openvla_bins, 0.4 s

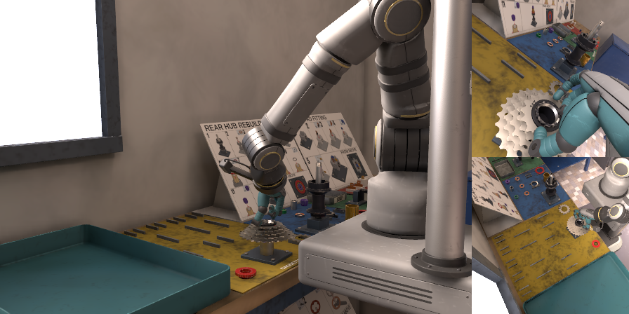R 63 140 993, -20 93 31, 57 -15 81, 30, tips 13 10 91, 13 68 91, 6 37 60. Camera 1147, -1 -99 -13

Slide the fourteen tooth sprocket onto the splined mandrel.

149 111 152 119 161 130 69 129 133 128 129 124 128 128 128 130
